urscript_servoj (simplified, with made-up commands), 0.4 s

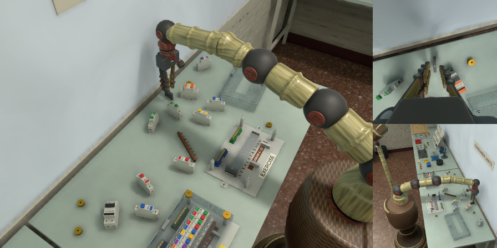R joints 22 68 3 31 0 77 1, 821 -325 75, 1 0 -100, -40 -92 0, 27. Torso joints 243. Base. Camera 390 632 975, 23 -63 -74, -94 -34 0
servoj([0.3909, 1.1797, 0.0545, 0.5400, 0.0002, 1.3519, 0.0162])
rq_move(203)
set_torso([0.243])
set_base([0.000, 0.000, 0.0000])

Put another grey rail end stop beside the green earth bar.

servoj([0.3911, 1.2066, 0.0523, 0.5254, 0.0009, 1.3445, 0.0072])
set_base([0.000, 0.000, -0.0001])
